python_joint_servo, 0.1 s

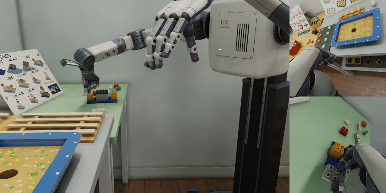R joints 57 70 -69 82 54 -105 137, 454 -596 820, 3 -2 -100, -59 -80 0, 18, tips 17 22 107, 18 64 108, 6 45 63, -10 42 56, -22 42 51. L joints 75 38 -45 104 53 -103 45, 593 199 1085, 0 0 -100, -100 0 0, 96, tips 15 12 123, 21 -106 124, 4 -106 125, -13 -107 122, -28 -104 102. Torso joints 648. Base. Camera 941 592 1150, -55 -79 -26, -82 58 -1
right.servo_j([0.995, 1.221, -1.199, 1.427, 0.946, -1.825, 2.392])
right.gripper.move(0.018)
right.move_thumb(0.017, 0.022, 0.107)
right.move_index(0.018, 0.064, 0.108)
right.move_middle(0.006, 0.045, 0.063)
right.move_ring(-0.010, 0.042, 0.056)
right.move_little(-0.022, 0.042, 0.051)
left.servo_j([1.306, 0.670, -0.786, 1.813, 0.934, -1.805, 0.786])
left.gripper.move(0.096)
left.move_thumb(0.015, 0.012, 0.123)
left.move_index(0.021, -0.106, 0.124)
left.move_middle(0.004, -0.106, 0.125)
left.move_ring(-0.013, -0.107, 0.122)
left.move_little(-0.028, -0.104, 0.102)
torso.move(0.648)
base.move(0.000, 0.000, 0.000)

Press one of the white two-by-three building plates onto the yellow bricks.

right.servo_j([0.918, 1.412, -1.189, 1.665, 0.983, -1.768, 2.441])
right.gripper.move(0.002)
right.move_thumb(0.017, 0.024, 0.106)
right.move_index(0.019, 0.058, 0.106)
right.move_ring(-0.011, 0.042, 0.056)
right.move_little(-0.021, 0.041, 0.052)
